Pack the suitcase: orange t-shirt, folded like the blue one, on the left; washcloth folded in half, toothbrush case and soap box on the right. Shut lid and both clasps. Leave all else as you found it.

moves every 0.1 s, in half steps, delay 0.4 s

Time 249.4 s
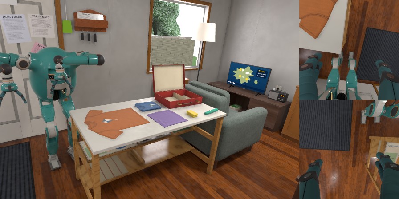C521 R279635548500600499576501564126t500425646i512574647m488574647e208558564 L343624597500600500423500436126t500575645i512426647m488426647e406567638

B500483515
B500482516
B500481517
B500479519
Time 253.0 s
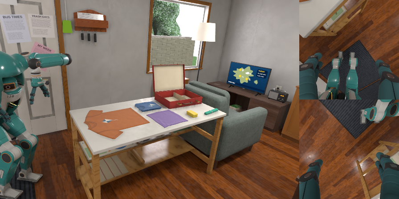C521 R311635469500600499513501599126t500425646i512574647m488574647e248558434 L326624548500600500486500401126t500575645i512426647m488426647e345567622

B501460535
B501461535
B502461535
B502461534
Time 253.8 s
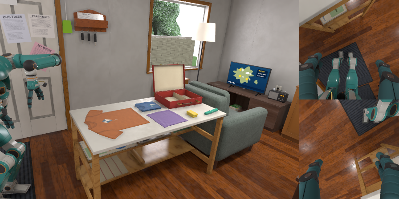C521 R331635452501600499491501600126t500425646i512574647m488574647e277558404 L328624533500600500508500400126t500575645i512426647m488426647e331567609

B501465532
B501465531
B501466530
B501467529
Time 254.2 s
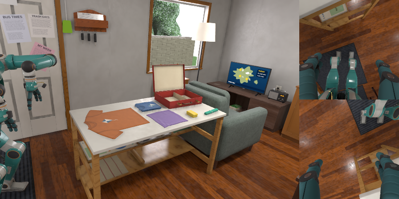C521 R342635446501600499481501598126t500425646i512574647m488574647e293558392 L330624526500600500518500402126t500575645i512426647m488426647e325567601

B501468529
B501468528
B501469527
B500470526
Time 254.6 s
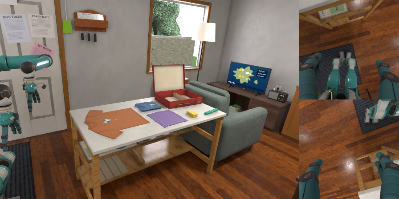C521 R352635441501600499471501596126t500425646i512574647m488574647e308558383 L333624519500600500528500404126t500575645i512426647m488426647e321567594

B500472526
B501473525
B501474523
B501475522
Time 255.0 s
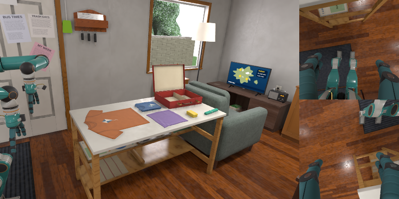C521 R362635438501600499463501593126t500425646i512574647m488574647e323558376 L336624514500600500536500407126t500575645i512426647m488426647e317567588

B500476521
B500477520
B500479519
B500480518
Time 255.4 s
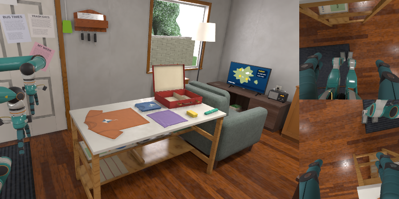C521 R370635436501600499456501590126t500425646i512574647m488574647e337558371 L339624510500600500543500410126t500575645i512426647m488426647e315567582

B500481517
B501482516
B501484514
B500486513
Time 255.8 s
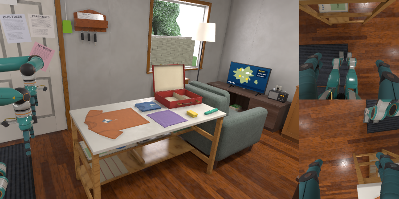C521 R377635434501600500451501587126t500425646i512574647m488574647e348558368 L341624506500600500548500412126t500575645i512426647m488426647e313567576

B500487512
B500488510
B500489509
B500491508
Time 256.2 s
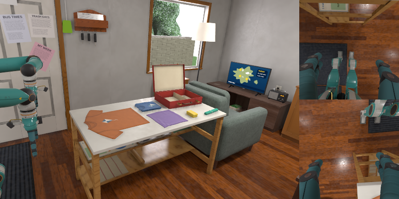C521 R383635433501600500447501585126t500425646i512574647m488574647e357558366 L344624504500600500552500415126t500575645i512426647m488426647e312567572

B500493507
B500494505
B500496504
B500497502
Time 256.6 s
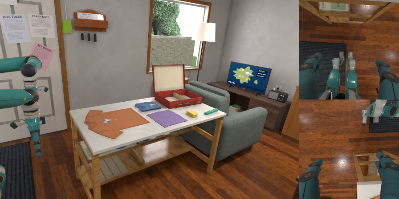C521 R386635433501600500444501583126t500425646i512574647m488574647e363558364 L345624502500600500555500416126t500575645i512426647m488426647e311567569

hold
B500499501
B500499502
B500497503
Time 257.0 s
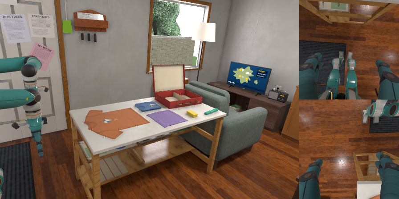C521 R388635433501600500443501582126t500425646i512574647m488574647e366558364 L346624501500600500556500417126t500575645i512426647m488426647e311567568

B500495504
B500493506
B500492507
B500490509
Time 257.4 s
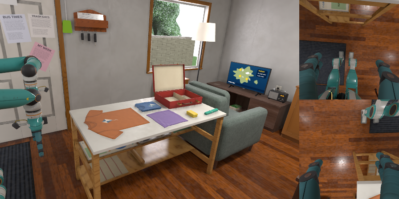C521 R388635433501600500443501582126t500425646i512574647m488574647e367558364 L346624501500600500556500417126t500575645i512426647m488426647e311567568

B500489510
B500488511
B500486513
B500485514
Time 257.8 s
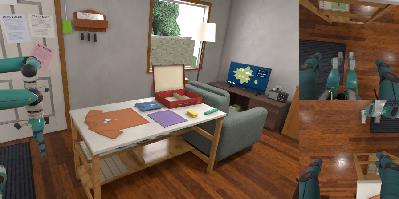C521 R391635433501600500441501581126t500425646i512574647m488574647e370558363 L347624500500600500558500419126t500575645i512426647m488426647e310567566

B501483515
B501482516
B500480518
B500479519
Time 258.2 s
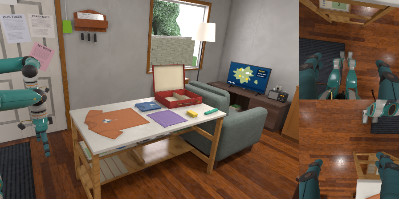C521 R395635433501600500438501579126t500425646i512574647m488574647e376558362 L348624499500600500561500421126t500575645i512426647m488426647e310567563

B500478520
B501477521
B501475523
B501474524
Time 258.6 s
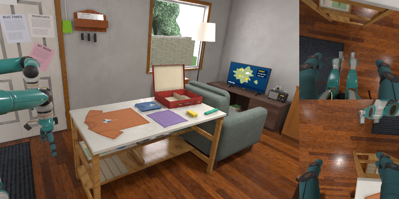C521 R401635433501600500434501575126t500425646i512574647m488574647e386558362 L351624496500600499565500424126t500575645i512426647m488426647e309567559

B500473525
B500472525
B501471527
B501470528
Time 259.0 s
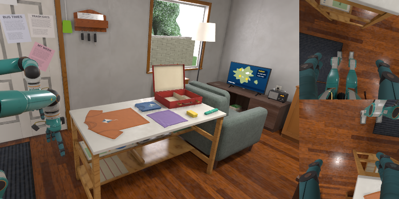C521 R409635434501600500429501571126t500425646i512574647m488574647e398558362 L355624494500600499570500429126t500575645i512426647m488426647e309567554

B501469528
B501467529
B501466530
B501466531
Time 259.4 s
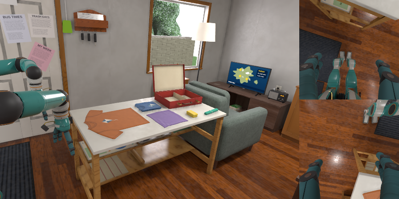C521 R418635435501600500424501565126t500425646i512574647m488574647e413558363 L359624491500600500576500434126t500575645i512426647m488426647e308567547

B501465532
B501464533
B501464534
B501463534
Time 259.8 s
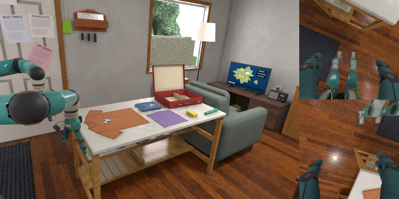C521 R428635438501600500418501558126t500425646i512574647m488574647e430558365 L365624488500600500581500442126t500575645i512426647m488426647e309567539

B501462534
B501462534
B501462535
B501461536
